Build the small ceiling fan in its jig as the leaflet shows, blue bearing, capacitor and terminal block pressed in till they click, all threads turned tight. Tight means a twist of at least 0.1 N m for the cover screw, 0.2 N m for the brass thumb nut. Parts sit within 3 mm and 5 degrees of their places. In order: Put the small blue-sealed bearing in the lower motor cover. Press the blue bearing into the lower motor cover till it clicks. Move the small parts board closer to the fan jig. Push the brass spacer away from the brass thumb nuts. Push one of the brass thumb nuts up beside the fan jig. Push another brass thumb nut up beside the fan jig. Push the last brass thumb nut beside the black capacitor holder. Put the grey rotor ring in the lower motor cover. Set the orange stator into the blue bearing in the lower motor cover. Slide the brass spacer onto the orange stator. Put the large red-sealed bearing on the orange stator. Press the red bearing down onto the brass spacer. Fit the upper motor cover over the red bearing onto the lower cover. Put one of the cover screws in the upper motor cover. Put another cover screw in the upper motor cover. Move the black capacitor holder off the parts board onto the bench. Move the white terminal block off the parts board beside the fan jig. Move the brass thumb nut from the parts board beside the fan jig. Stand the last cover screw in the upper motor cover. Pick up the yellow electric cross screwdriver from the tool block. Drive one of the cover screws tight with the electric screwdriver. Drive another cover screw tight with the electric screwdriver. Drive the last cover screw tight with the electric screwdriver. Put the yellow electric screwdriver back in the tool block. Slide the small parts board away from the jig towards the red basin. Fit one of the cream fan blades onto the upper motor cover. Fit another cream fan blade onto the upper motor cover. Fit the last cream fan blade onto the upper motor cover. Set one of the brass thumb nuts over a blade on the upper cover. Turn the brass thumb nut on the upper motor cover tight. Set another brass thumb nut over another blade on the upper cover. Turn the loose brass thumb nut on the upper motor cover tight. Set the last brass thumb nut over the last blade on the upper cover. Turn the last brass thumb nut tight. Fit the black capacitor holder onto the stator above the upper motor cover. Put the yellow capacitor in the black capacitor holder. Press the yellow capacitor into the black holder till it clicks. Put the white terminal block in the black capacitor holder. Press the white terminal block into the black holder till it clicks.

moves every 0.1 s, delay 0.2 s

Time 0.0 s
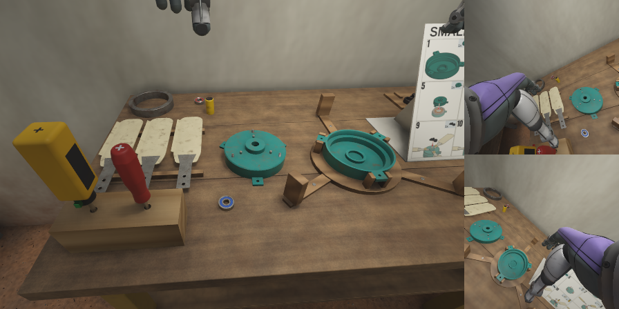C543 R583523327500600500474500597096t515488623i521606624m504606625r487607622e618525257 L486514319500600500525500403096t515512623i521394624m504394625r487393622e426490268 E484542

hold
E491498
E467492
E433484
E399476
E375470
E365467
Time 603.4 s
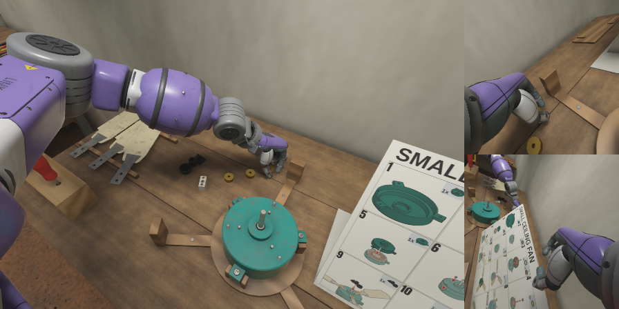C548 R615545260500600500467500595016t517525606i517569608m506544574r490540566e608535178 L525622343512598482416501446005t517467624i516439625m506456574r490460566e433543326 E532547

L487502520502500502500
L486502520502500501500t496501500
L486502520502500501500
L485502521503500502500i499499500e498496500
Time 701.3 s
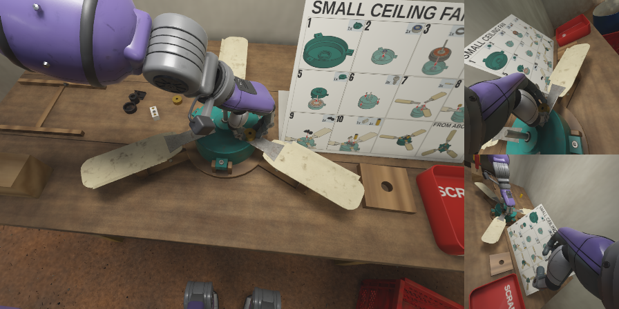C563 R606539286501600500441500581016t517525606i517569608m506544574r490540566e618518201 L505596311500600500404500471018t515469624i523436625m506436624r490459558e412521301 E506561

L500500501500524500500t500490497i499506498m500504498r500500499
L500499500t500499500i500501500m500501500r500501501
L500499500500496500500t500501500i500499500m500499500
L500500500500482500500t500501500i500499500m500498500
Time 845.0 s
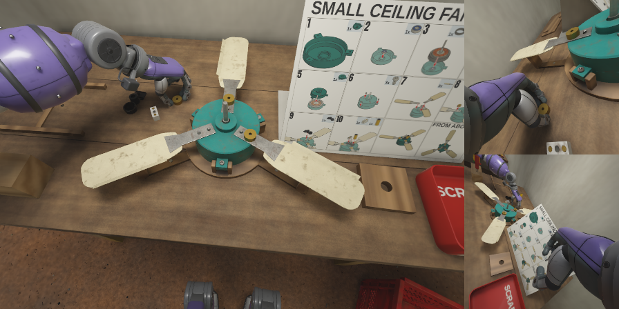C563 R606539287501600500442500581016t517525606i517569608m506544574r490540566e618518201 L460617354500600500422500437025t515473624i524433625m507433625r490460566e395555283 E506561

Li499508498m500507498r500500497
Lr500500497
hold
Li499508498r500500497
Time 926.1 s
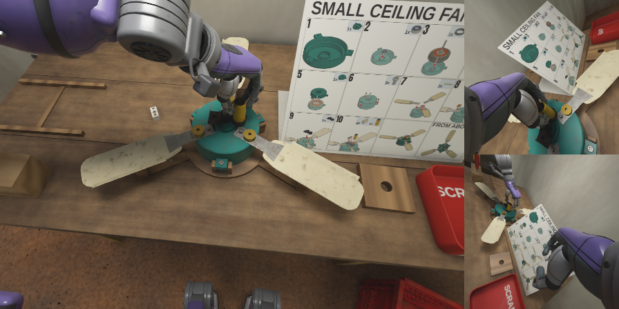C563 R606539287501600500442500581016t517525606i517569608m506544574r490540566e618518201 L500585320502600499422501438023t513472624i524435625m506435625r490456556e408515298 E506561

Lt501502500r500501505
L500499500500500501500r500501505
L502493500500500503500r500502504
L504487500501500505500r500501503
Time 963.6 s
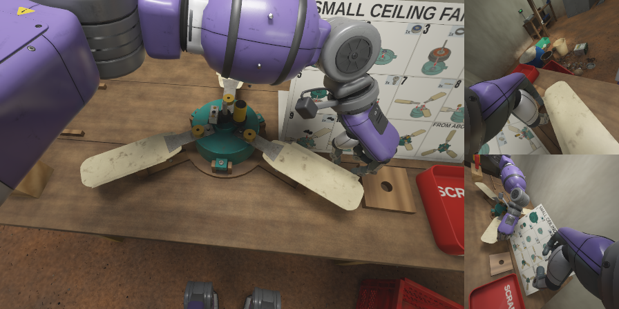C563 R606539286501600500442500581016t517525606i517569608m506544574r490540566e618518201 L551598293501600500419500559011t514472624i515434625m506456575r490460566e460537307 E506561

Lt501494499i501506499m500500497r500500498
Lt502490498i502510497r500500497
L500500499t502491498i502510497m500500497r500500497
L501500501i501507498m500500497r500500497
L503500504t501498500i500502500m500500497r500500497
L504499505t500501501i499499501m500500497r500500497
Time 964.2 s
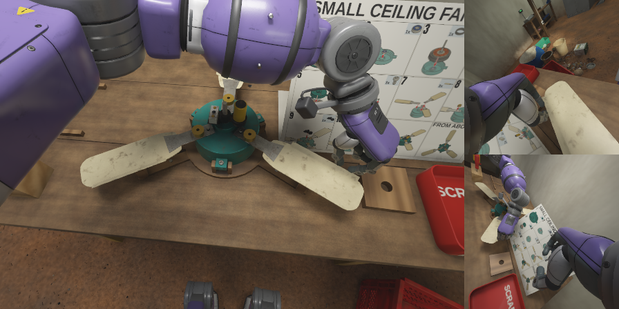C563 R606539287501600500441500581016t517525606i517569608m506544574r490540566e618518201 L551598293501600500419500559000t515464622i516442623m506456571r490460563e460537307 E506561

L504495505t499510503i498490503m500501504r500500505
L502487503m500502504
L501478502m500501504r500500505
L500469501t500509500i500491500m500499502e499481502
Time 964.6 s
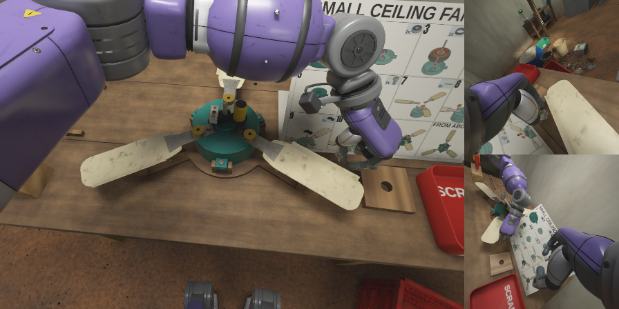C563 R606539287501600500442500581016t517525606i517569608m506544574r490540566e618518201 L552597295500600500419500559000t516464623i516442624m506456569r490460561e462537307 E506561

L499463501t500513500i500487500e498477502
L492459502t500517500i500483500e491476502
L483458504t500516500i500485500e482476502
L467468509
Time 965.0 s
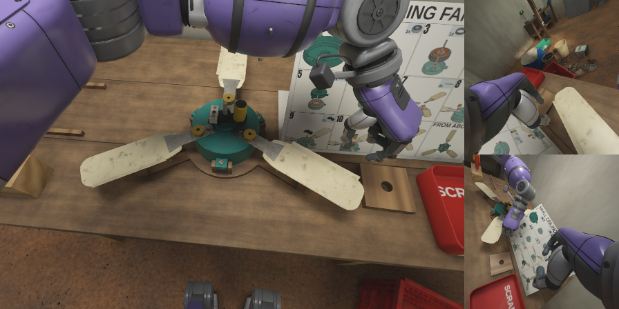C563 R606539286501600500441500581016t517525606i517569608m506544574r490540566e618518201 L552586296501600500419500559019t515477624i515429625m506457574r490460566e461530308 E506561

L455482512
L448489515
L447489515e452497497
L447489514e454496494
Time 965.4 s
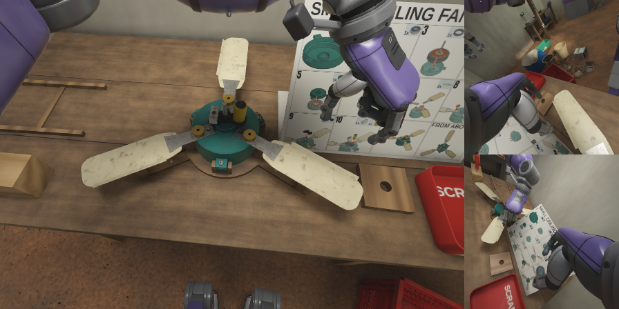C563 R606540287501600500441500581016t517525606i517569608m506544574r490540566e618518201 L540573299501600501419500559042t515492624i515414625m506456574r490460566e449524309 E506561

L446488514e452495490
L447488514e457497488
L446488515e459498486
L447490515e461499484
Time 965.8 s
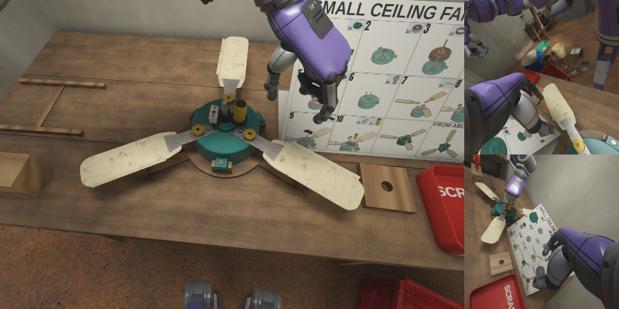C563 R606539287501600500441500581016t517525606i517569608m506544574r490540566e618518201 L518568305501600501419501559043t515493624i515414625m506456574r490460566e428523307 E506561

L447489515e464499483
L446489515e465500481
L448489514e469500481
L448488515e473497481
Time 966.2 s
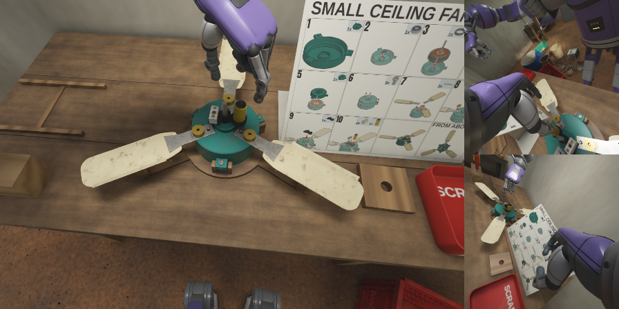C563 R606539287501600500442500581016t517525606i517569608m506544574r490540566e618518201 L496563312501600501419501559043t515493624i515414625m506456574r490460566e411522300 E506561

L446489515e475498481
L448488515e479499483
L449489514e483498485
L449488514e484497484
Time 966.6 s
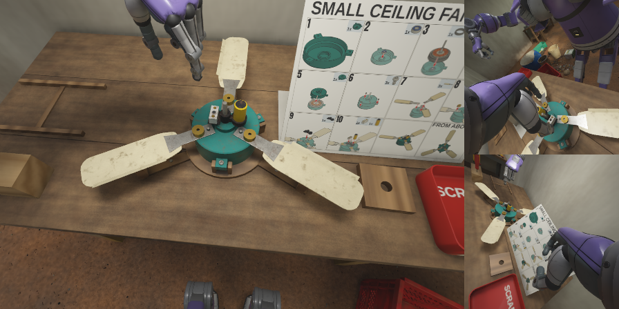C563 R606539287501600500442500581016t517525606i517569608m506544574r490540566e618518201 L473558318501600501419501559043t515493624i515414625m506456574r490460566e398522292 E506561

L453489513e489496489
L462494511
L475496508
L488496504
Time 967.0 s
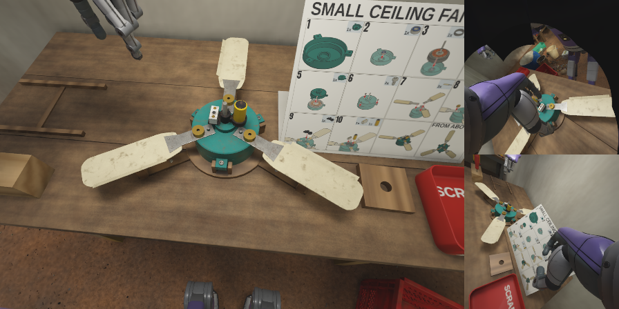C562 R606540287501600500442500581016t517525606i517569608m506544574r490540566e618518201 L453554324501600501419501559043t515493624i515414625m506456574r490460566e391521286 E506561

hold
hold
hold
hold
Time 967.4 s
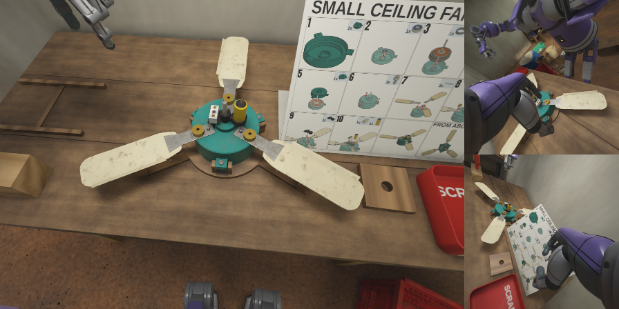C563 R606539286501600500442500581016t517525606i517569608m506544574r490540566e618518201 L446552326501600500419500559043t515493624i515414625m506456574r490460566e390521284 E506561

hold
hold
hold
hold
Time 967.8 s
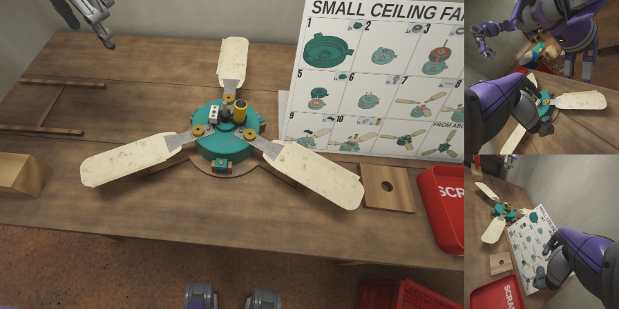C563 R606539286501600500442500581016t517525606i517569608m506544574r490540566e618518201 L446552326500600500419500559043t515493624i515414625m506456574r490460566e390521285 E506561

hold
hold
hold
hold
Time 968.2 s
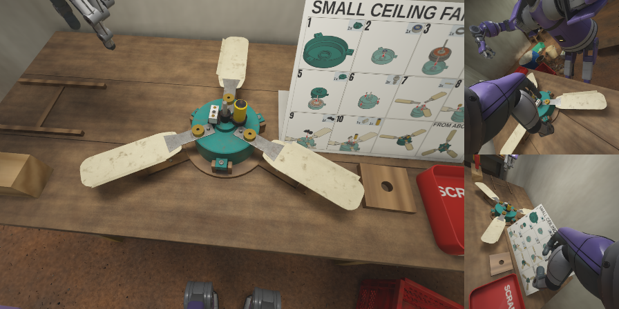C563 R606539286501600500441500581016t517525606i517569608m506544574r490540566e618518201 L446552326500600500419500559043t515493624i515414625m506456574r490460566e390521285 E506561

done
